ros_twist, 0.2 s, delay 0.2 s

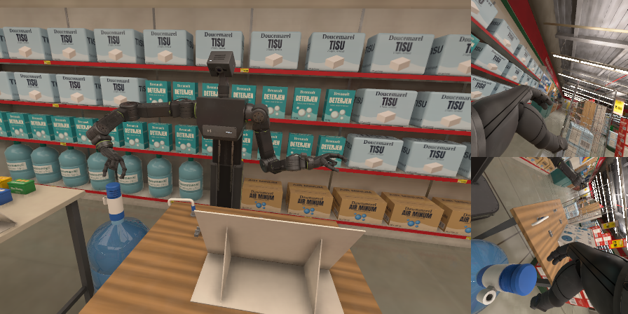R 530 -361 190, 42 0 -91, -7 100 -3, 66, tips 13 1 105, 20 79 105, 5 81 105, -9 34 55, -18 33 50. L 309 601 272, 52 84 -17, 70 -53 -48, 60, tips 13 -3 105, 20 -76 105, 6 -76 106, -8 -34 55, -17 -32 50. Base. Camera 1291 301 574, -94 -16 -30, -19 98 5

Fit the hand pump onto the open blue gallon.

right_twist: {linear: {x: -0.053, y: 0.217, z: 0.030}, angular: {x: 0.11, y: 0.40, z: -0.94}}
right_gripper: {position: 0.042}
right_thumb: {thumb_x: 0.000, thumb_y: 0.013, thumb_z: 0.000}
right_index: {index_x: 0.000, index_y: -0.011, index_z: 0.000}
right_middle: {middle_x: 0.000, middle_y: -0.014, middle_z: 0.000}
right_ring: {ring_x: 0.000, ring_y: 0.000, ring_z: 0.000}
right_little: {little_x: 0.000, little_y: 0.000, little_z: 0.000}
left_twist: {linear: {x: 0.000, y: 0.000, z: 0.000}, angular: {x: 0.00, y: 0.00, z: 0.00}}
left_gripper: {position: 0.060}
left_thumb: {thumb_x: 0.000, thumb_y: 0.000, thumb_z: 0.000}
left_index: {index_x: 0.000, index_y: 0.000, index_z: 0.000}
left_middle: {middle_x: 0.000, middle_y: 0.000, middle_z: 0.000}
left_ring: {ring_x: 0.000, ring_y: 0.000, ring_z: 0.000}
left_little: {little_x: 0.000, little_y: 0.000, little_z: 0.000}
cmd_vel: {linear: {x: 0.000, y: 0.000}, angular: {z: 0.00}}
